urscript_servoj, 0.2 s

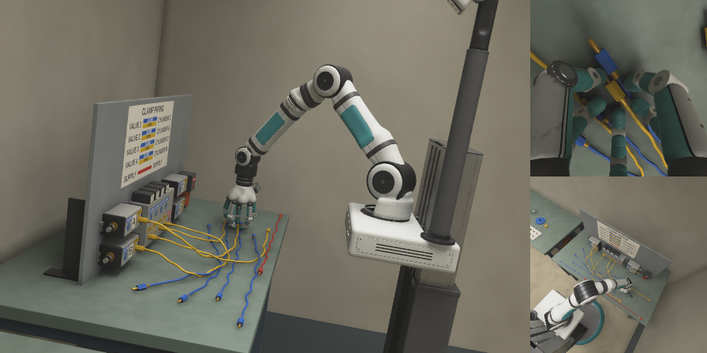R joints 29 38 104 -4 36 -128, 525 -266 19, 1 -5 -100, -21 98 -5, 39, tips 0 -35 147, 23 -8 147, 14 19 146, -14 20 147, -23 -8 146. Torso joints 702. Base. Camera 285 1620 565, 9 -98 -19, -98 -12 15
servoj([0.5029, 0.6564, 1.8185, -0.0628, 0.6365, -2.2366])
rq_move(192)
set_thumb([0.000, -0.035, 0.147])
set_index([0.023, -0.008, 0.147])
set_middle([0.014, 0.019, 0.146])
set_ring([-0.014, 0.020, 0.147])
set_little([-0.023, -0.008, 0.146])
set_torso([0.702])
set_base([0.000, 0.000, 0.0000])

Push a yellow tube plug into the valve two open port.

servoj([0.5033, 0.6140, 1.8177, -0.0621, 0.6822, -2.1868])
set_thumb([0.000, -0.034, 0.146])
set_index([0.024, -0.008, 0.147])
set_middle([0.014, 0.020, 0.147])
set_ring([-0.015, 0.021, 0.146])
set_little([-0.024, -0.008, 0.146])
set_base([0.000, 0.000, -0.0001])
